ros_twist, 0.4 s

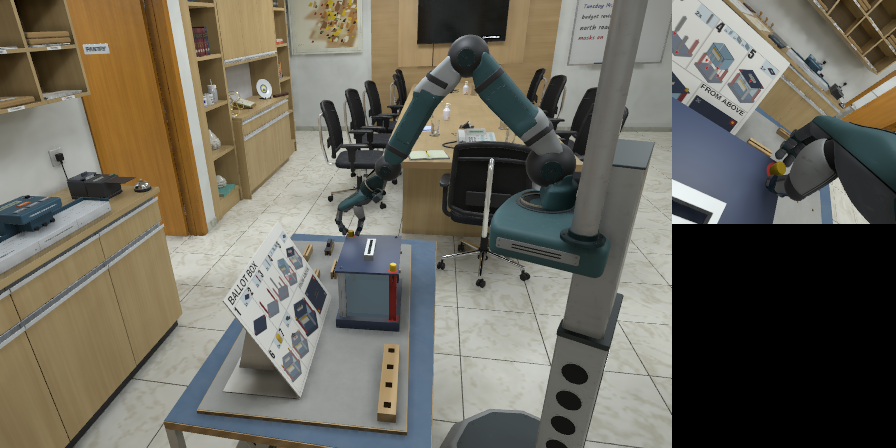R 566 167 217, 0 0 -100, 96 28 0, 24, tips 15 27 124, 22 67 125, 4 66 125. Base. Camera -161 1187 807, 56 -72 -41, -80 -59 -4

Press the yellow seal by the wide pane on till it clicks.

twist: {linear: {x: 0.000, y: 0.000, z: 0.000}, angular: {x: 0.00, y: 0.00, z: 0.00}}
gripper: {position: 0.012}
thumb: {thumb_x: 0.001, thumb_y: 0.012, thumb_z: 0.000}
index: {index_x: 0.000, index_y: -0.011, index_z: 0.000}
middle: {middle_x: 0.000, middle_y: -0.015, middle_z: 0.002}
cmd_vel: {linear: {x: 0.000, y: 0.000}, angular: {z: 0.000}}
